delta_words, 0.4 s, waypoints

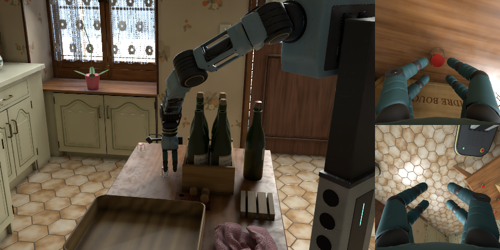R 628 330 1744, 0 100 0, -72 0 -69, 33, tips 19 -25 131, 19 25 131, -19 25 131, -19 -25 131. L -60 682 1413, 0 100 0, -8 0 100, 32, tips 18 24 131, 19 -24 131, -19 -24 131, -19 24 131. Base. Camera 724, 0 34 94, 100 -1 0

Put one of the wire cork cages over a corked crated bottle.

R right 0 close 1t500499500i500500500m500501500r500500500 L down 2 tipaway 0 close 9t500495500i500505500m500505500r500495500 B500500500
